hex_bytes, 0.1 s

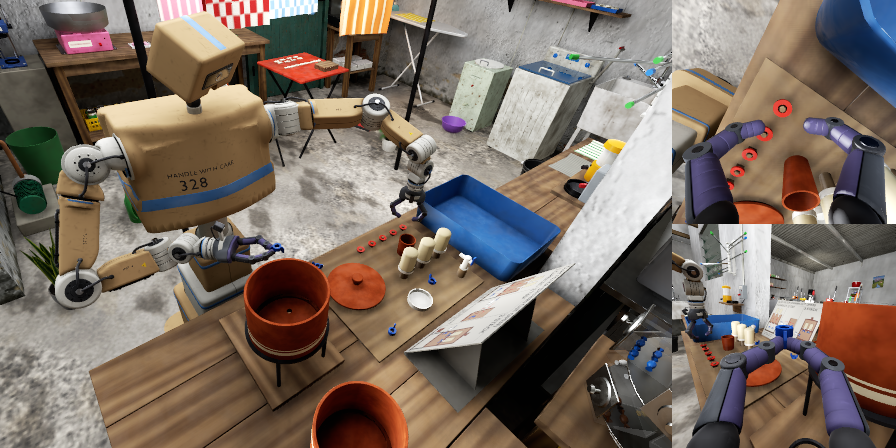R -116 684 674, 99 -13 -7, -8 -3 -100, 0, tips 0 -6 145, 0 7 146. L 339 848 1042, 0 100 0, 96 0 -27, 40, tips 0 29 130, 0 -28 130. Base. Camera 907, 6 65 76, 100 -9 0

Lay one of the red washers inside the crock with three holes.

800800800800800800FFF8008008008008008008017FF87D800800800AE5800800800800800800800800800
